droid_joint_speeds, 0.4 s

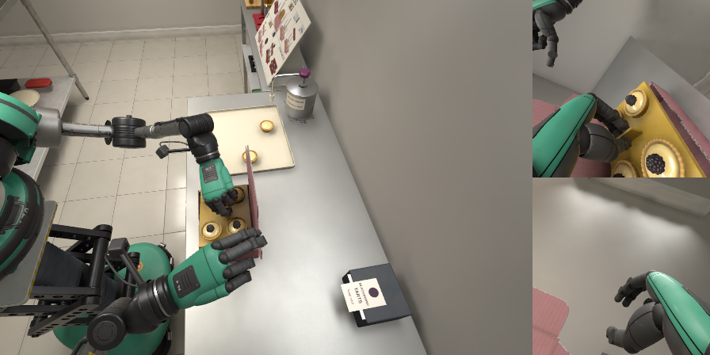R joints 57 64 -38 120 13 -32 73, 612 -183 292, 78 37 -50, 54 0 84, 38, tips 15 20 124, 24 73 125, 6 74 125, -10 40 66, -22 39 60. L joints 63 18 -35 88 73 -80 -49, 566 -8 116, 27 -17 -95, 1 98 -17, 0, tips 15 -39 125, 24 -52 126, 5 -53 125, -10 -43 56, -22 -42 51. Torso joints 229. Base. Camera 602 -353 740, 12 56 -82, 99 -16 3

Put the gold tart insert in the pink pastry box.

[0.18, -0.46, -0.21, -0.02, -0.23, -0.36, -0.06, 0.60, 0.000, 0.000, 0.000, 0.000, 0.000, 0.000, 0.000, 0.000, 0.000, 0.000, 0.000, 0.000, 0.000, 0.000, 0.000, -0.23, 0.03, -0.01, -0.01, -0.03, 0.19, -0.16, 1.00, 0.000, 0.000, 0.000, 0.000, 0.000, 0.000, 0.000, 0.000, 0.000, 0.000, 0.000, 0.000, 0.000, 0.000, 0.000, 0.000, 0.000, 0.000, 0.000]
